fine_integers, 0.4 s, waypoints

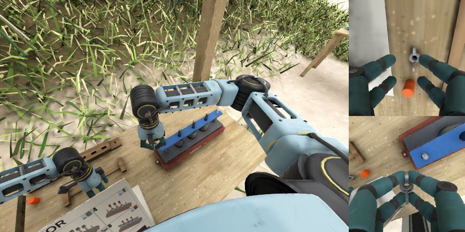R 369 -39 231, 1 1 -100, -24 -97 -1, 0, tips 18 -7 130, 19 7 131, -19 7 131, -19 -7 131. L 335 218 65, -19 -4 -98, 96 20 -20, 31, tips 19 24 131, 19 -23 131, -19 -24 131, -19 24 131. Base. Camera 125 -26 675, 59 -23 -77, -36 -93 0
36938,-3927,23101,-31121,3765,-156,0,1846,-708,13007,1857,698,13073,-1857,688,13061,-1857,-728,13053,33489,21816,6527,-19002,-23283,2315,3097,1902,2389,13059,1857,-2328,13094,-1857,-2369,13062,-1857,2405,13084,0,0,0

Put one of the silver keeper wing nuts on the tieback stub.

39991,-20032,23705,-31314,2547,-76,0,1846,1260,11906,1857,-2306,11067,-1857,-2158,11133,-1857,2150,11159,33489,21735,6556,-19001,-23280,2294,3097,1903,2441,13061,1857,-2315,13096,-1857,-2415,13083,-1857,2371,13090,-8,17,5
